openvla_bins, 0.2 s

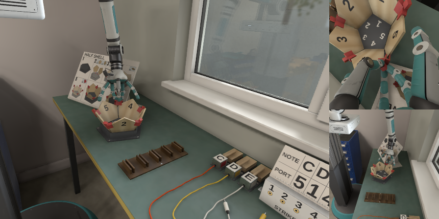R -234 -54 1030, 7 100 -1, -28 3 96, 7, tips 0 -12 146, 93 -30 143, 6 10 145, -7 10 146, -93 -30 143. Base. Camera 486, 7 -91 -40

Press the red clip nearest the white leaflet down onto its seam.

127 129 128 127 128 124 16 128 128 128 125 129 129 128 128 128 128 128 128 130 129 128 128 128 128
